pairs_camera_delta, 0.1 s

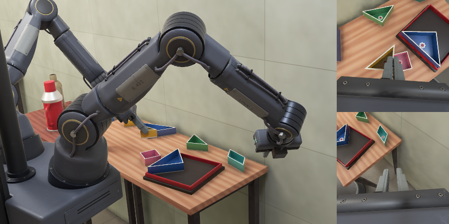R 281 112 1207, 2 42 91, 100 -8 1, 16. L -85 64 1570, 62 73 29, 4 34 -94, 2. Camera 1375, -7 -94 -34

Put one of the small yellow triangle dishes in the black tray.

R: position x=+0 y=+0 z=+0 | L: position x=+38 y=+9 z=-33 rotation rx=-0.5 ry=-0.8 rz=-0.6 grip=-1
